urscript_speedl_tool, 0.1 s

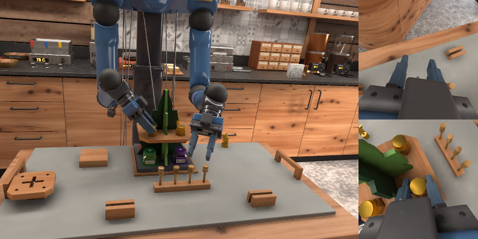R -70 368 907, 68 73 -3, -4 0 -100, 33. L 86 356 708, -23 62 -75, -95 0 30, 42. Base. Camera 541, 3 34 94, 100 -8 0

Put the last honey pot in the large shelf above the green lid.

speedl(in_tool([-0.009, 0.001, 0.009, 0.00, 0.00, 0.00]), a=5) # right
rq_move(255) # right
speedl(in_tool([0.000, 0.000, 0.000, 0.00, 0.00, 0.00]), a=5) # left
rq_move(142) # left
set_base([0.000, 0.000, 0.00])
